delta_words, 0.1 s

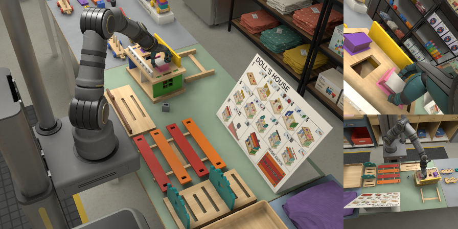R -46 968 1296, -2 100 0, 86 2 51, 44, tips 12 10 105, 21 66 105, 5 66 106. Base. Camera 1103, 0 70 71, 100 0 0

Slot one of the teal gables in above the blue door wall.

R up 1 away 1 open 6t500498500i500504500m500504500 B500500500
